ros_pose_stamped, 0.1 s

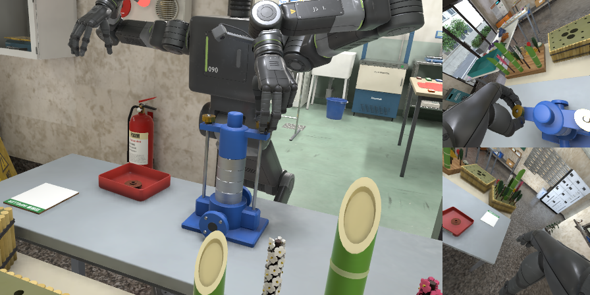R 291 -339 323, 0 0 -100, 100 0 0, 96, tips 15 -12 123, 21 106 124, 4 106 125, -13 107 122, -28 104 102. L 454 306 253, -1 0 -100, -75 -66 0, 19, tips 16 -31 124, 23 -66 125, 6 -63 125, -10 -43 56, -22 -42 51. Base. Camera 1184 612 455, -83 -45 -31, -50 86 7
right_pose: {position: {x: 0.2911, y: -0.3389, z: 0.3232}, orientation: {x: -0.707, y: -0.707, z: 0.000, w: 0.000}}
right_gripper: {position: 0.0960}
right_thumb: {thumb_x: 0.0150, thumb_y: -0.0121, thumb_z: 0.1231}
right_index: {index_x: 0.0211, index_y: 0.1056, index_z: 0.1242}
right_middle: {middle_x: 0.0040, middle_y: 0.1063, middle_z: 0.1253}
right_ring: {ring_x: -0.0125, ring_y: 0.1067, ring_z: 0.1216}
right_little: {little_x: -0.0281, little_y: 0.1044, little_z: 0.1022}
left_pose: {position: {x: 0.4539, y: 0.3065, z: 0.2526}, orientation: {x: 0.912, y: -0.410, z: -0.002, w: 0.001}}
left_gripper: {position: 0.0186}
left_thumb: {thumb_x: 0.0160, thumb_y: -0.0307, thumb_z: 0.1239}
left_index: {index_x: 0.0232, index_y: -0.0656, index_z: 0.1249}
left_middle: {middle_x: 0.0058, middle_y: -0.0631, middle_z: 0.1251}
left_ring: {ring_x: -0.0101, ring_y: -0.0430, ring_z: 0.0559}
left_little: {little_x: -0.0219, little_y: -0.0422, little_z: 0.0506}
base: {forward: 0.0000, left: 0.0000, turn_left: 0.000}

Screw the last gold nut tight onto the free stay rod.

right_pose: {position: {x: 0.2910, y: -0.3388, z: 0.3234}, orientation: {x: -0.707, y: -0.707, z: 0.000, w: 0.001}}
right_thumb: {thumb_x: 0.0149, thumb_y: -0.0120, thumb_z: 0.1231}
left_pose: {position: {x: 0.4534, y: 0.3077, z: 0.2521}, orientation: {x: 0.781, y: -0.625, z: -0.002, w: 0.001}}
left_gripper: {position: 0.0041}
left_thumb: {thumb_x: 0.0169, thumb_y: -0.0494, thumb_z: 0.1179}
left_index: {index_x: 0.0218, index_y: -0.0540, index_z: 0.1213}
left_middle: {middle_x: 0.0058, middle_y: -0.0549, middle_z: 0.1219}
left_ring: {ring_x: -0.0102, ring_y: -0.0432, ring_z: 0.0559}
left_little: {little_x: -0.0213, little_y: -0.0414, little_z: 0.0510}
base: {forward: -0.0001, left: -0.0001, turn_left: 0.000}
